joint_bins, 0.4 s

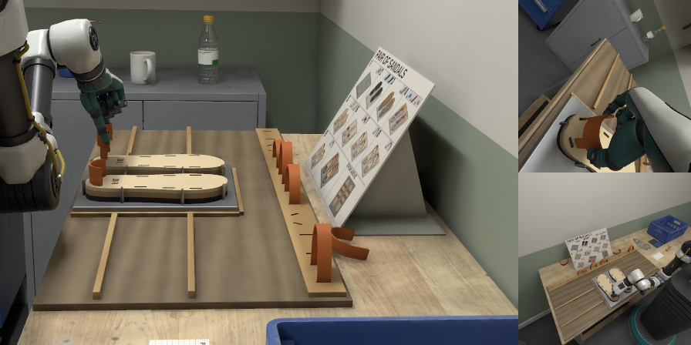R joints 13 5 116 -9 -91 -9, 465 -305 111, 0 -29 -96, 100 0 0, 36, tips 16 12 125, 16 80 125, 6 45 63, -10 43 56, -22 42 51. Torso joints 444. Base. Camera -1181 -465 525, 95 -8 -29, -8 -100 3

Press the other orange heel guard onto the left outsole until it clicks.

128 126 128 126 128 127 54 128 128 128 128 128 128 128 128 128 128 128 128 128 128 128 128 128 128 128
